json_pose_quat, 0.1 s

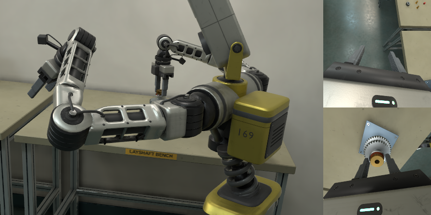R 471 -268 174, 0 0 -100, -91 42 0, 47. L 476 336 295, 63 17 -76, 26 -97 0, 70. Base. Camera -421 1019 635, 53 -78 -32, -81 -58 8
{"right": {"position": [0.471, -0.268, 0.174], "rotation": [0.001, 0.540, -0.842, 0.000], "gripper": 0.047}, "left": {"position": [0.476, 0.336, 0.295], "rotation": [0.044, -0.930, -0.123, -0.342], "gripper": 0.070}, "base": [0.000, 0.000, 0.000]}

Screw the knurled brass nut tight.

{"right": {"rotation": [0.001, 0.684, -0.729, 0.001]}}
